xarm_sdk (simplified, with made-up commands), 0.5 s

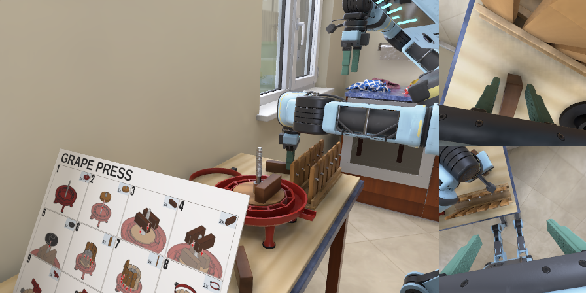R 412 -130 1175, 0 0 -100, 0 -100 0, 110. L 562 -34 837, 0 0 -100, -26 97 0, 43. Base. Camera 149 1008 1264, 55 -78 -31, -82 -57 -1
right.set_servo_cartesian([412.2, -130.3, 1175.2, -180.0, 0.0, 0.0])
right.set_gripper_position(850)
left.set_servo_cartesian([562.4, -34.3, 837.5, -180.0, 0.2, -165.0])
left.set_gripper_position(333)
base.move(0.0, 0.0, 0.0)

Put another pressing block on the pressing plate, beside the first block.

right.set_servo_cartesian([412.1, -130.1, 1175.3, -180.0, 0.0, 0.0])
left.set_servo_cartesian([562.4, -32.9, 839.9, -180.0, 0.2, -164.9])
left.set_gripper_position(0)
base.move(-0.1, 0.1, 0.0)
